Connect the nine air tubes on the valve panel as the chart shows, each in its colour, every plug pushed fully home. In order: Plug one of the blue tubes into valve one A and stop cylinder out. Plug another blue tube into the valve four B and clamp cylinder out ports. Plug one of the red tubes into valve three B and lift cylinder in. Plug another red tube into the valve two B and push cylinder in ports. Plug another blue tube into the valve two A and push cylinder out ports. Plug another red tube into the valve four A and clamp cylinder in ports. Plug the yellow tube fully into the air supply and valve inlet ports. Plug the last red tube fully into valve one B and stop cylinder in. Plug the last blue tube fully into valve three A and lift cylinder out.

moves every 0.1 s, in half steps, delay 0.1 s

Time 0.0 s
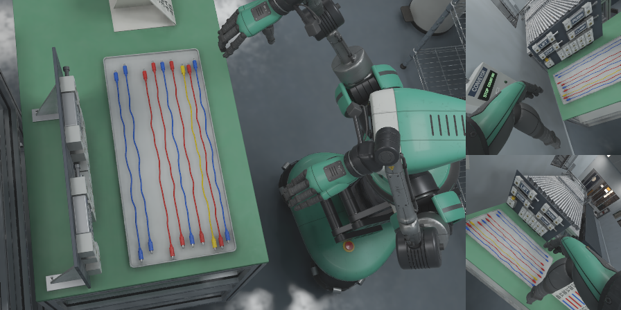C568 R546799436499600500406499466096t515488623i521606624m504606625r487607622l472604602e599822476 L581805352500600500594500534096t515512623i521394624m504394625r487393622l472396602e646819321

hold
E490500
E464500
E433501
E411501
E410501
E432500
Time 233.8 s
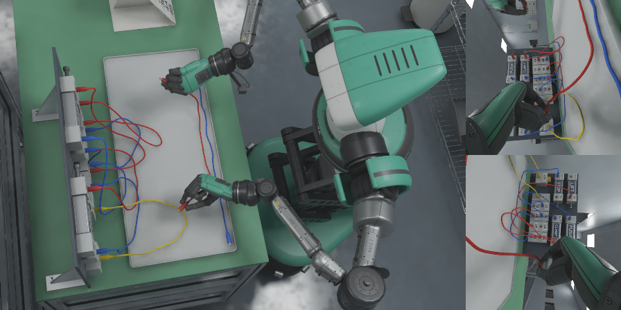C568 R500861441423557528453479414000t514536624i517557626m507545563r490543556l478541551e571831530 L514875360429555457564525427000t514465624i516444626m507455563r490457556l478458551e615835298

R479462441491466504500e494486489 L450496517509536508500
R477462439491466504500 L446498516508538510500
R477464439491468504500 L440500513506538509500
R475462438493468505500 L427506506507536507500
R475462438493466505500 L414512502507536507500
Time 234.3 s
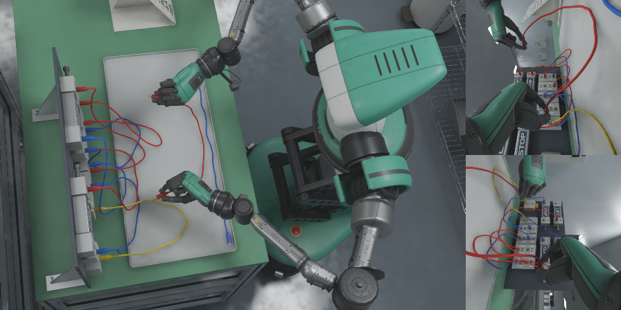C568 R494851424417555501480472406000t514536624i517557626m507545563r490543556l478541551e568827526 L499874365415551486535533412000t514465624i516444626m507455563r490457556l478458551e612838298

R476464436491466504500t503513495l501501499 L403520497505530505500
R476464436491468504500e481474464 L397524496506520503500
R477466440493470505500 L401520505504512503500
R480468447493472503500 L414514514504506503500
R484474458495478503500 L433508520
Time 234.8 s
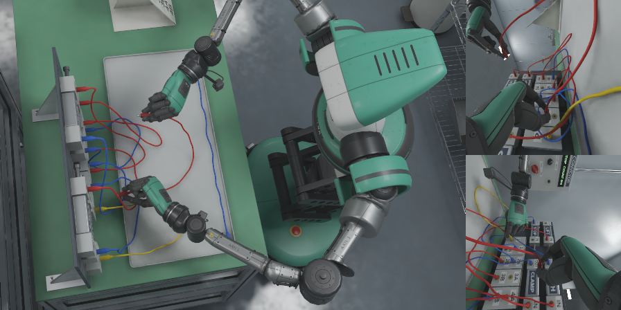C568 R488841406418551474509466406000t515536624i517557626m507545563r490543556l478542551e563821517 L474878366412548505515537408000t514465624i516444626m507455563r490457556l478458551e595849306

R488478469495484503500 L454504517
R493488482t502510497i500489496 L473500511
Rt502506499i500493498 L489500504500500500500t502489497i502512496m500499499
R500500500500500500500i500494498m500500501r500499501l500499501 L498500502t501493498i501509497
R502500502t502508498m500499502r500499502l500499502 Li501508497m500500501r500500501l501500501
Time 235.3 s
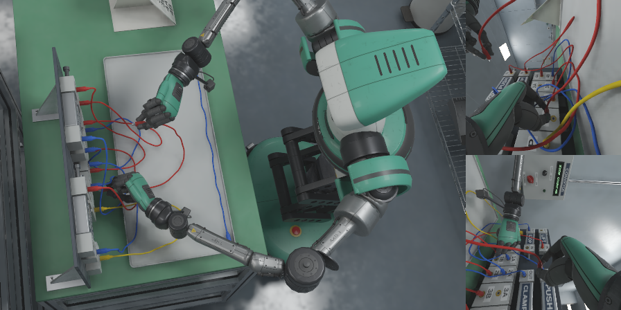C568 R486838400421550465518464409001t515535624i516557626m507545563r490543556l478542551e563812509 L465879369412548506514537408001t514465625i516444626m507455563r490457556l478458551e586851313

Rt501508498m500499503 Lm500501502r500501502
Lm500501503l501501502
Li501508498
L500506500
L498516502
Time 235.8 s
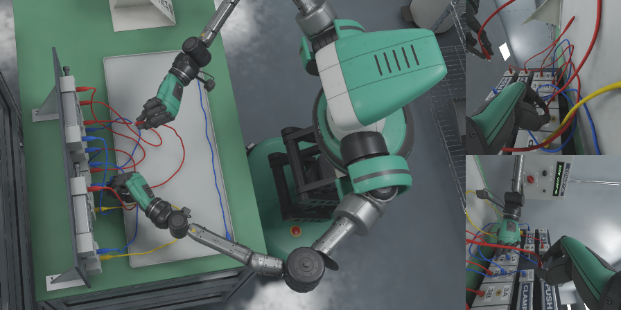C568 R486838400421550464518464409000t516536624i516558626m507544566r490542558l478541552e563812509 L465879369412547506514537408001t514466625i516444626m507456566r490458558l479459553e586851313

L493520503500498500500
L491516502
R500498500 L490510500
L488502498
L486500497
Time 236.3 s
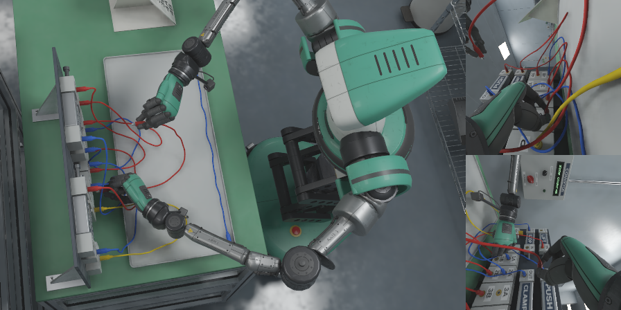C568 R486838400421550465518464409000t515536624i516558626m507544566r490542558l478541552e563812509 L463883369412548505515537408001t514466625i516444626m507456566r490458558l479459553e585854315

L484500497t502491498i502509497
Rt500507498r500500501l501500501 L487500495t502489497i502511496m500500499
Lt502488497i502512496m500500498r500499499l500499499
Lt502486496i502513495r500499498
Lt502485496i502514495l500499499
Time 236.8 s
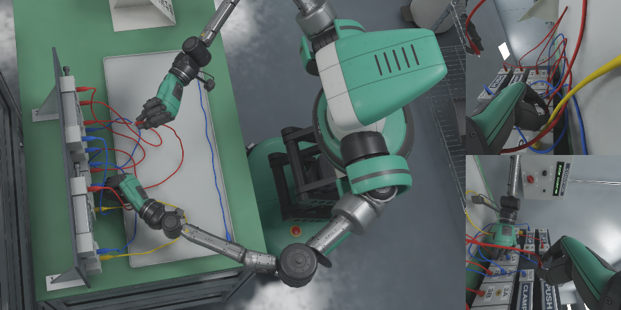C568 R486838400421550465518464409000t515536624i516558626m507544566r490542559l479541553e564812509 L461884369412547505515537408001t514466625i516444626m507456564r490458558l478459552e583855316

Lt502484495i502516494m500499499
L496498497503500496500t503483495l500500499
L494496497503502494500
L493496495t503483494
L493498495i503517493
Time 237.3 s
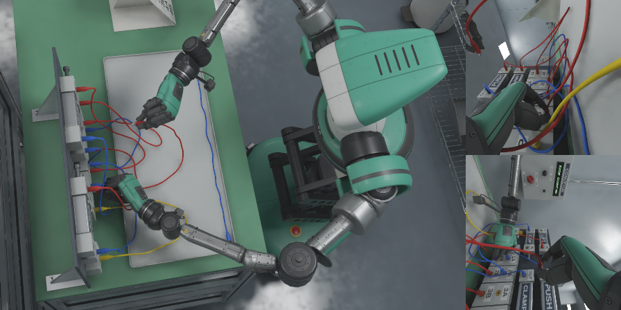C568 R486838400421550465518464409000t515536624i516558626m507544566r490542559l479541553e564812509 L461883369413549506514538409001t514466625i516445626m507455563r490457556l478458551e582854317

L491498494500498498500
hold
L491498494
L489498494
L489498494
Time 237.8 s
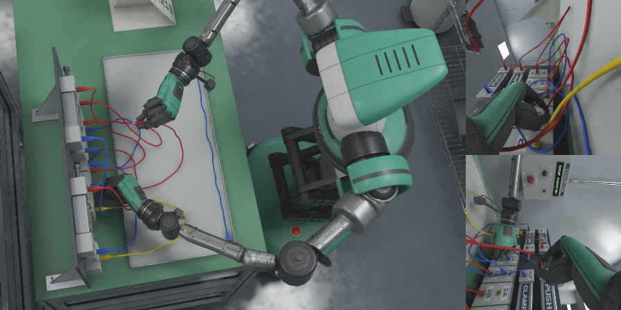C568 R486838400421549465518464409000t515536624i516558626m507544566r490542559l479541553e564812509 L460884369413549506515538409001t514466625i516445626m507455563r490457556l478458551e582854317

L489498494
L489498492
L489498492
hold
Rt499507498i501492498
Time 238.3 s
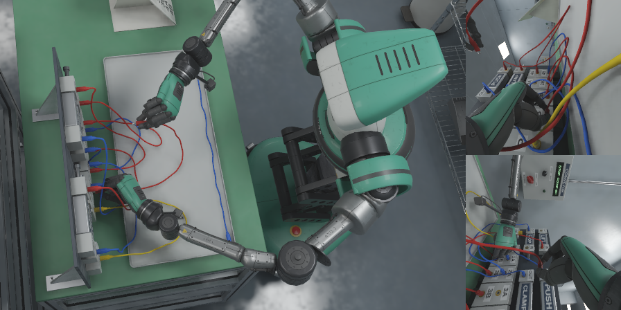C568 R486838400421549465518464409000t515536624i516558626m507544566r490542559l479541553e564812509 L460884369413549506515538409001t515466625i516445626m507455563r490457556l478458551e582854318

hold
L489498492500500498500
L487498491501502496500
L487498491501502496500
hold
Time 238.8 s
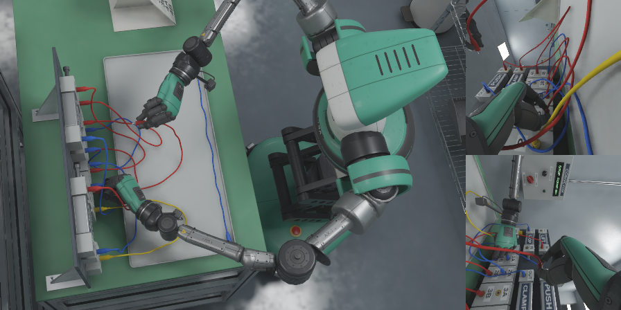C568 R486838400421549465518464409000t513536624i516558626m507544566r490542559l479541553e564812509 L460883369414550508513537408001t515466625i516445626m507455563r490457556l478458551e581854318

hold
L493500495i503516494
L498500498t501486495i502513495m500501501r500500501l500500501
L500500500t501494498i501503498m500500502r500500503l501501503
L502500500t501502499i499494499m500503507r500502508l501502507
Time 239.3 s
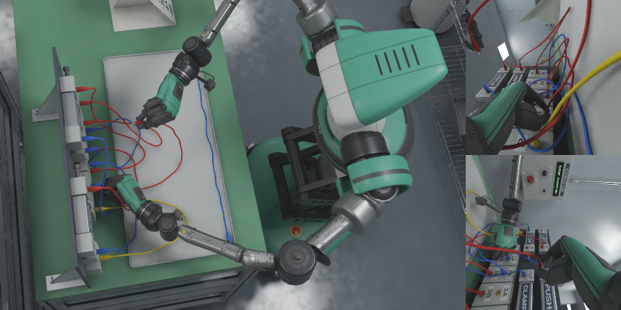C568 R486838400421550465518464409000t513536624i516558626m507544566r490542559l479541553e564812509 L460884369414550508514537408001t514466625i516445626m507455564r490458556l478459551e581853318

Rt502507498 L510502500500494500500t501504500i499492500m500501506r500501506l501502505
L518504501499490504500t501504500i499493500r500501505
L514502501m500500502r500500504l500500502
Lt500501500i500499500m499500502
L502500500500498500500m499500502
